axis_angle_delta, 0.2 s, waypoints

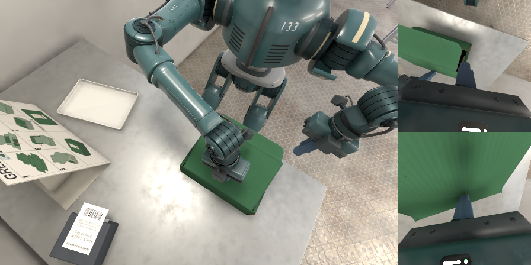R 485 96 128, 2 25 -97, 7 97 25, 0. L 343 240 201, 18 -19 -97, 7 98 -18, 0. Base. Camera 646 51 670, -41 -15 -90, -47 88 6

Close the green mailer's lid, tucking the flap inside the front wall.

right position: -0.1 0.1 -0.3; rotation: 0.74 0.56 0.37 0.2
left position: -0.9 -3.8 0.8; rotation: 0.15 0.98 -0.09 2.4; gripper: 0.0
base: 0.0 0.0 0.0
